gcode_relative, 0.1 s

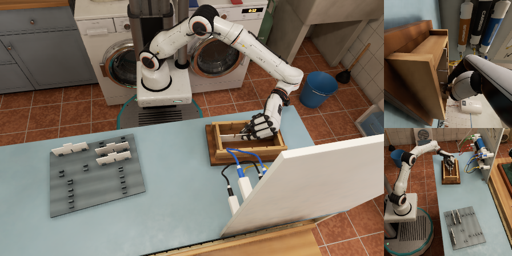R 547 349 881, 9 -81 -57, 99 0 16, 0, tips 21 57 176, 24 76 178, 9 64 90, -14 59 81, -30 57 77. Camera 1043 23 1733, -54 11 -84, 13 99 5

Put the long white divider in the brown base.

G91 G1 X-0.1 Y0.0 Z-2.1 A0.0 B0.0 C0.0 S0.1
